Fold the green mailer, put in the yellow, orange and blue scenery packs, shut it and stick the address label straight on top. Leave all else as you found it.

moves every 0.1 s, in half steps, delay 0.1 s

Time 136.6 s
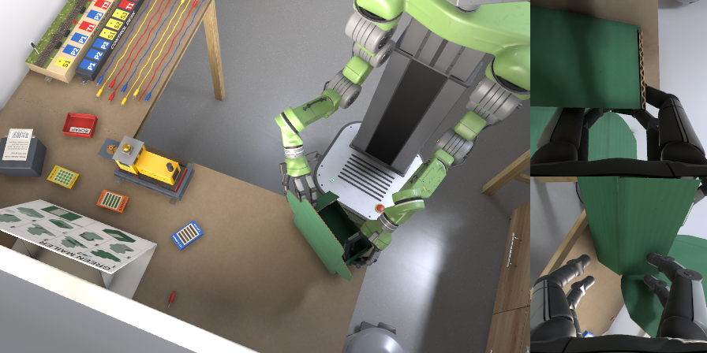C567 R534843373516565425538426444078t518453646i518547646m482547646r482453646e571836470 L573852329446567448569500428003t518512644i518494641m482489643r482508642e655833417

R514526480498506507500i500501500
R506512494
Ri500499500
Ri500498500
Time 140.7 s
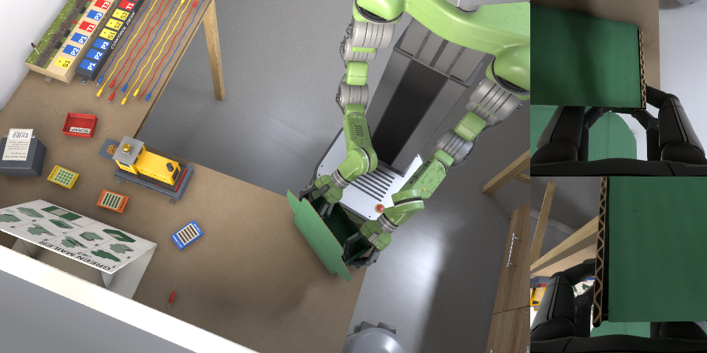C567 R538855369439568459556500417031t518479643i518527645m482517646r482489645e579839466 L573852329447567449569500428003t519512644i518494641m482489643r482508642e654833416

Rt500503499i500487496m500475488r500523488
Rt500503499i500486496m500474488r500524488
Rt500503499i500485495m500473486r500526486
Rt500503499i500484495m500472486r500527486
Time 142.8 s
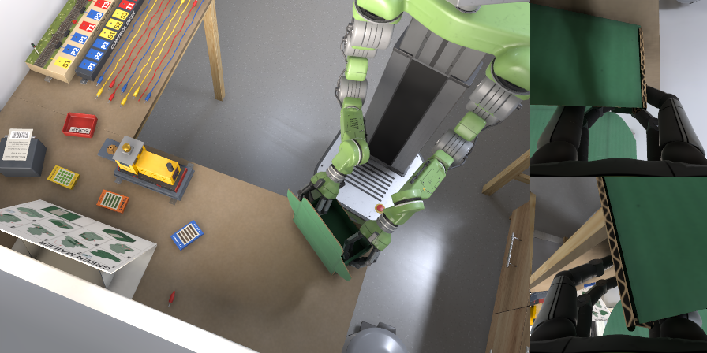C567 R538855369446567449555481418005t518488640i518509640m482513645r482494643e579841473 L573852329446567449569500428003t519512644i518494641m482489643r482508642e654833416

hold
Rm500465477r500528482
Rt500503499i500494498m500467480r500527484
R502502499504500505500t500499501i500501501m500473485r500521489
R503504501514502514500t500495502i500506502m500477488r500516492
R504508499518502521500t501494502i500508502m500480490r500514493
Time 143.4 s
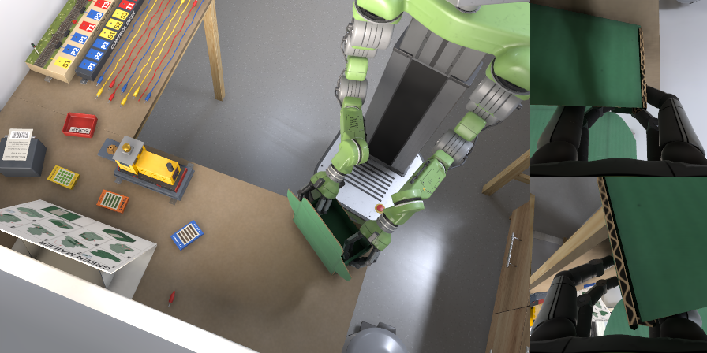C567 R538855369447567448555480419006t518488640i518510641m482513645r482494643e579841473 L573852329446567449569500428003t519512644i518494641m482489643r482508642e654833416

R505514496519502523500t500493502i500508502m500483492
R506516498510500522500t500495502i500506502m500485494r500514494
R506520500497500520500t500496501i500505501m500487494r500513494
R506522500490498519500i500504501m500488495r500513495
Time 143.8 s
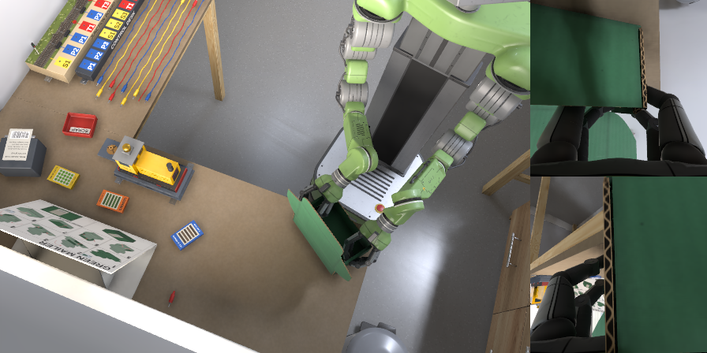C567 R538856369436564456555498417021t518481643i518518643m482512644r482492644e580841469 L573852329447567449569500428003t519512644i518494641m482489643r482508642e654833416

R507526502488498521500t500498500r500513494
R507530502486500526500t500499501m500489495r500513495
R507534502485502529500t500499501i500502500m500490495r500513494
R507538502486502526500
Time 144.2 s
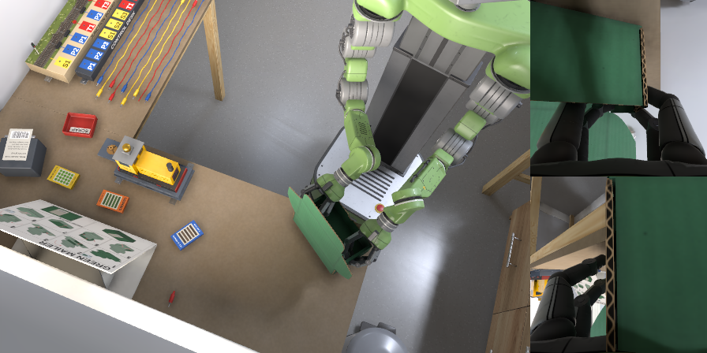C567 R538855369432556453556498417029t518477644i518522644m482511645r482490645e580842472 L573850330446566448569500428003t518513644i518494641m482489643r482508642e654833416

R508542499488500521500
R508546497m500491496r500513494
hold
hold
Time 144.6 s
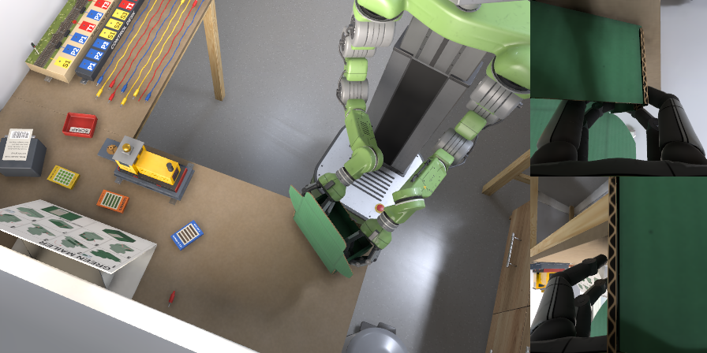C567 R538853370428551452555500417031t518477645i518524644m482511645r482490645e580842473 L573850330445566448569500428003t518513644i518494642m482489643r482508642e655833417

hold
Lt500478488r500475485
Rt500499500i500501500
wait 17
Li500525484r500476486
hold
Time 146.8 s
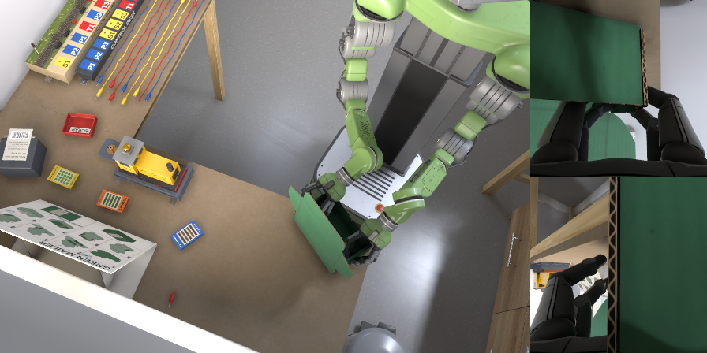C567 R538853370428551452555500417033t518476645i518525644m482511645r482490645e580842473 L573850330446566448569500428003t518513644i518494641m482489643r482508642e655833417

hold
hold
hold
hold
hold
hold
hold
hold
hold
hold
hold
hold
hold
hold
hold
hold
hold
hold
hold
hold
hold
Lt500477487r500476487
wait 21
R504534494498500501500
R499524492507500489500
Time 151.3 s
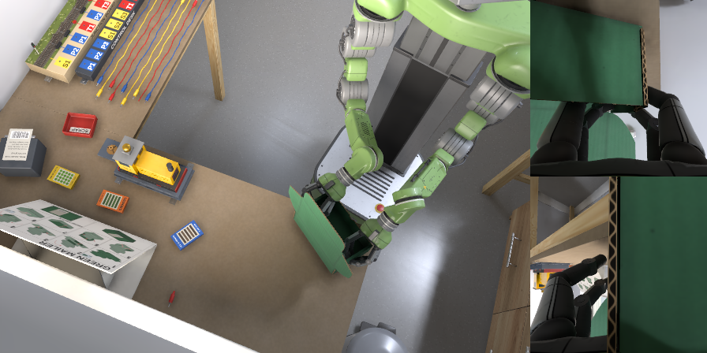C567 R538854370429552453555500417033t518476645i518525644m482511645r482490645e580842473 L573850330446566448569500427003t518513644i518494641m482489643r482508642e655833417

R497514491509500488500
R491504493508500493500
R488504491506498494500r500512495
R488506491506498494500
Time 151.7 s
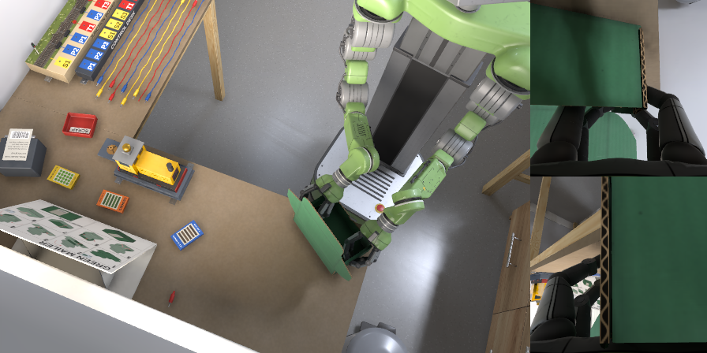C567 R538855369436564457556500417033t518476645i518525644m482511644r482490645e580840468 L573852329447567449569500428003t518512644i518494641m482490643r482508642e655833416

Lm500529484
R497508497501500497500
hold
hold
hold
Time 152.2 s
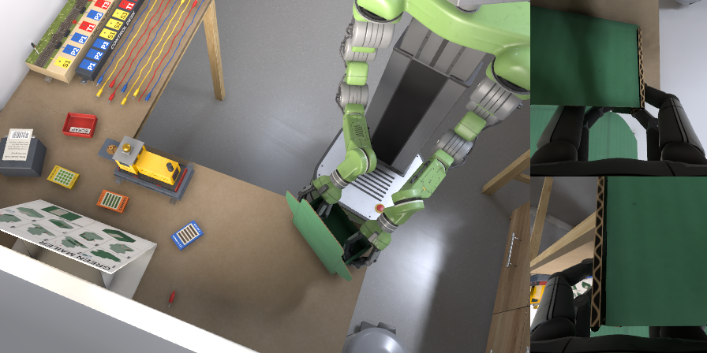C567 R537854368438566458556500417033t518476645i518525644m482511644r482490645e579840466 L573852329447567449569500428002t518512644i518494641m482490643r482508642e654833416

hold
hold
hold
hold
hold
hold
hold
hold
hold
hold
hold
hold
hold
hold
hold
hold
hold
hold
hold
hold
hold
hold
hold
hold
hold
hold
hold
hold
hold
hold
Lm500529483r500474485
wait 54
R499504498m500494498r500509496
R500502500503500497500t500496501i500504501m500505501r500496500
R502498499505500496500t500492502i500507502m500518503r500482502
R502496499502500495500t500492502i500508502m500521503r500477502
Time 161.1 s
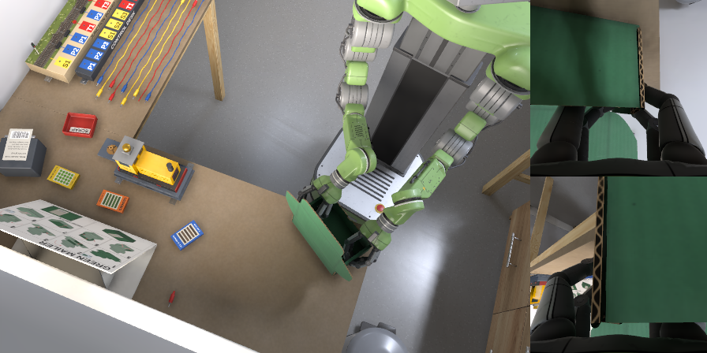C567 R537855368438567458556500417037t518474645i518527645m482514644r482488645e579839466 L573852329447567449569500428002t518512644i518494641m482490643r482508642e654833416

R503490501495500487500m500517501
R501490502487500477500
R501490502482498468500t500499500m500503500
R500488500477498466500
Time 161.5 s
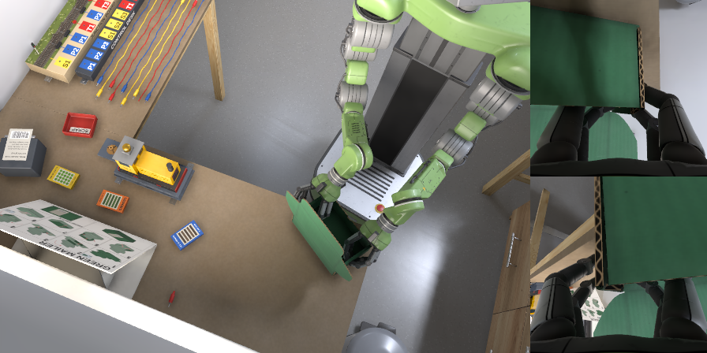C567 R538853368446571455555490417049t518467647i518533647m482533646r482467647e579839466 L573852329447567449569500428002t518512644i518494641m482490643r482508642e655833417

R498486501475496466500
R498488501476496468500
R498488501478496470500
R499490498480496475500
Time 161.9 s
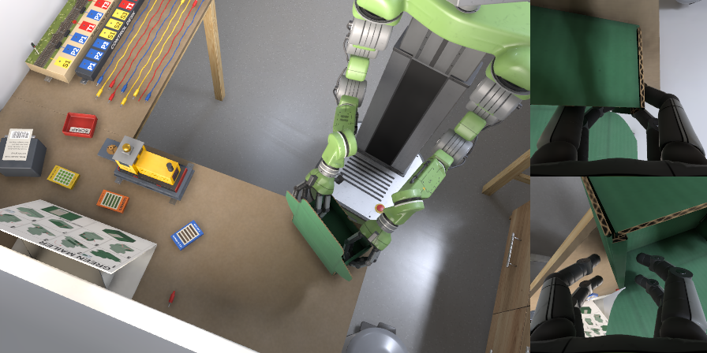C567 R538851368465573441552463423050t518467647i518533647m482533647r482467647e578838471 L573852329447567449569500428002t518512644i518494641m482490643r482508642e655833417

R499494498488496485500
hold
hold
hold
